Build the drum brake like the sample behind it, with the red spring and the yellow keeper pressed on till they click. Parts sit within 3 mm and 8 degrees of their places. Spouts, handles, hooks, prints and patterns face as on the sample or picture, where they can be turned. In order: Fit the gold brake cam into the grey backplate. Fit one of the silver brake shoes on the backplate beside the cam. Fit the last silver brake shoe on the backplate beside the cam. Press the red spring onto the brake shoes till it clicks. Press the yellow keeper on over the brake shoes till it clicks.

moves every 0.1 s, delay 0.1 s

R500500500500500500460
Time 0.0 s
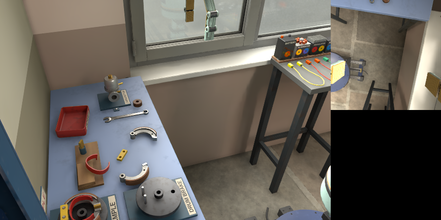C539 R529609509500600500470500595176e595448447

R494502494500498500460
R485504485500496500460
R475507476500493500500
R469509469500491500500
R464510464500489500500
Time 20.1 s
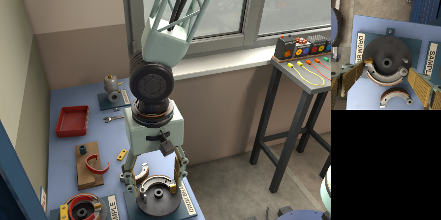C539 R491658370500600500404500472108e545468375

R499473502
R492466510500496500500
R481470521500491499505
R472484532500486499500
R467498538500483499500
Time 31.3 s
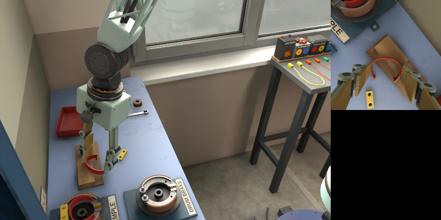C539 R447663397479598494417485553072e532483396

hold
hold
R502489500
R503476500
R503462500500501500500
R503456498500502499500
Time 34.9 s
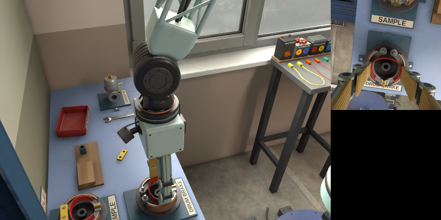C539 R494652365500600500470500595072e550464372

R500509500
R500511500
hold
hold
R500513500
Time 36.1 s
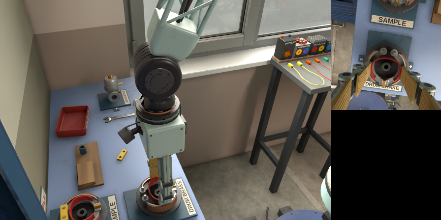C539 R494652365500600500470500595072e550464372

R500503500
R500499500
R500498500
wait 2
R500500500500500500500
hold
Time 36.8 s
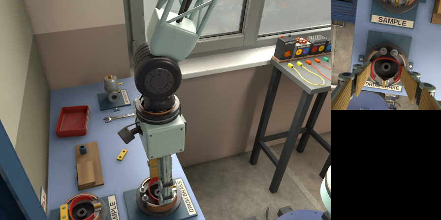C539 R494652365500600500470500595072e550464372

hold
hold
R500500500500500500515
hold
hold
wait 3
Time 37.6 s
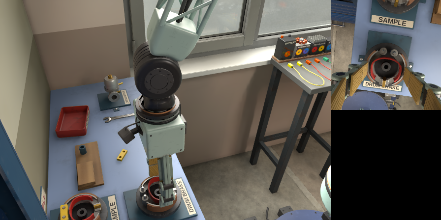C539 R494652365500600500470500595087e550464372

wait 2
R499488501
R496476505500502500500
R488476517500507500500
R478486530500512499477
R471495538500515499500
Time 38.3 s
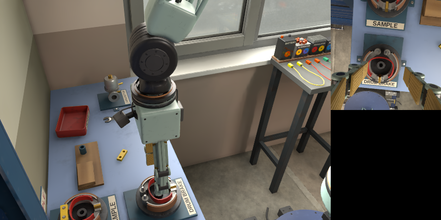C539 R489644372500600500479500598087e554460377

R470498541500517500500
R469502541500517500500
R469503542501517500500
R469502542502517501500
R470502541502517502500
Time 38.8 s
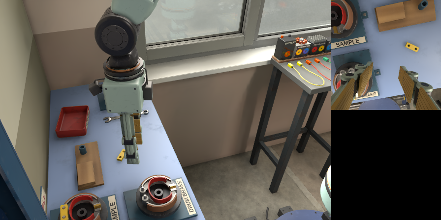C539 R471644397502600499514500599064e546468391

R471504539501516502500
R474509536501514501500
R481519527501510501500
R489527515502506501500
R495528506502503502500
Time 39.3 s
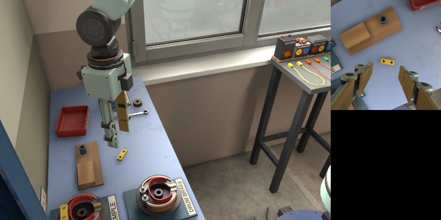C539 R461652411502600499533500594064e537478401

R499525501
R501517500
R500511499
hold
hold
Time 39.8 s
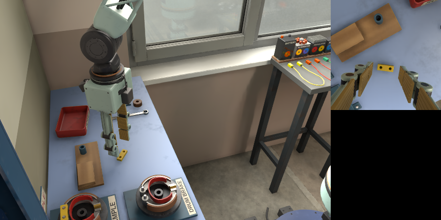C539 R461659411501600500533500594064e533482402

R500500500
hold
R500502500
R500511500
R500520500
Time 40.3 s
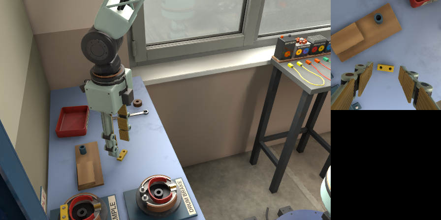C539 R461662411500600500533500594064e532483402

R500522500
R501517500
R500509500
hold
hold
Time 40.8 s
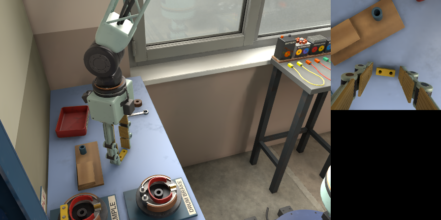C539 R461668411500600500533500594064e529488402

R500499500500500500469
hold
hold
hold
hold
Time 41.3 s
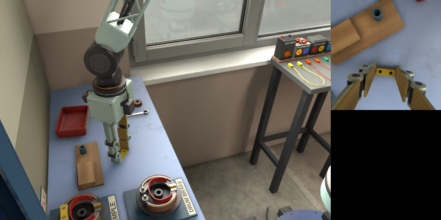C539 R461668411500600500533500594044e529488402

hold
hold
hold
hold
hold
R500489500
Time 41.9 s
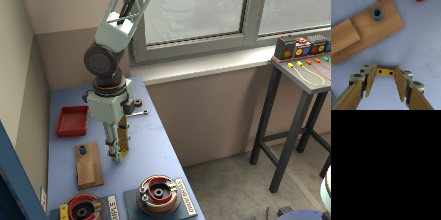C539 R461668411501600500533500594043e529488402

R500477500
R501463500
R501458497500499500500
R506458486500494499500
R511465473500490499500
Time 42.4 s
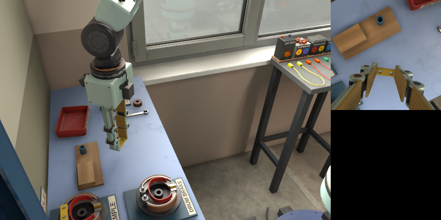C539 R462648407499600500528500596043e539476400

R517480462500486499500
R520491455500484499500
R521499453500483499500
R521499453499483498500
R521500453499482499500
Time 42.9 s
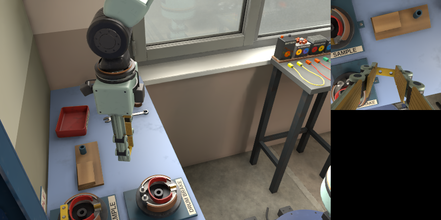C539 R473644383499600502498498600043e546467385

R521501453499483499500
R520500455499484499500
R518501460498485499500
R514505472498489498500
R507508483498494499500
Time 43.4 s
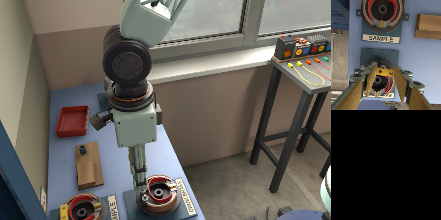C539 R482645364499600502473498596043e550464371

R502510493
R501508498499499499500
R500505501
hold
hold
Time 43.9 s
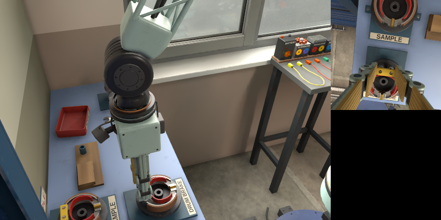C539 R483648362501600500471500596043e548466371

hold
hold
R500502499
R500504499500501500500
R500506500
R500506500
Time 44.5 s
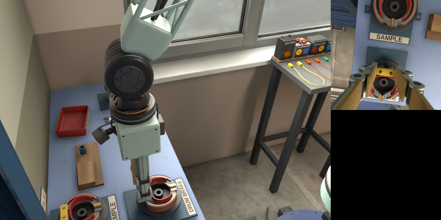C539 R482650362501600501471500596043e547467370

R500506500500500501500
R500506500
R500506500
R500506500
R500507500
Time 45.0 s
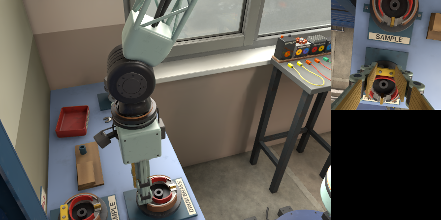C539 R482652362500600501471500596043e546468370

R500509500
R500511500
hold
hold
R500507500
R500503500
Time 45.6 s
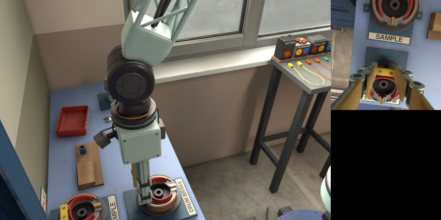C539 R482652362500600501471500596043e546468370

R500500500
R500498500
hold
hold
R500500500
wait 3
R500500500500500500515
hold
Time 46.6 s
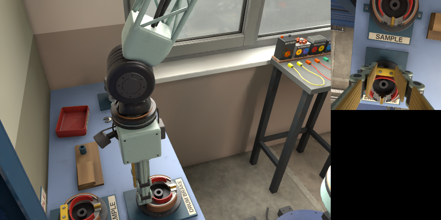C539 R483652362500600500471500596043e546468370

hold
hold
hold
hold
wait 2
R500489500
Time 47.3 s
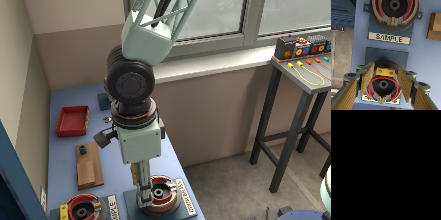C539 R482652362500600501471500596058e546468370

R500478500499500500532
R500467500
R500464500
R500465500
R500469500
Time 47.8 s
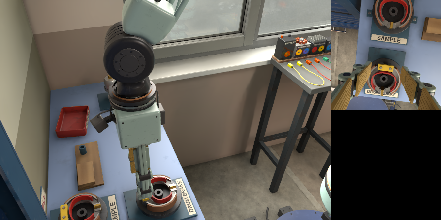C539 R483636362499600500471500596091e556459372

R499478500
R500486500
R499494500
hold
hold
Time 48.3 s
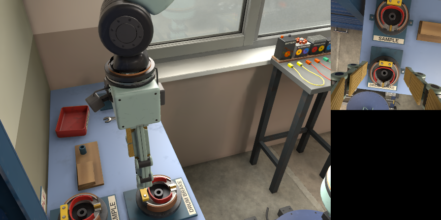C539 R482629362500600500471500596090e560456372

hold
hold
hold
hold
hold
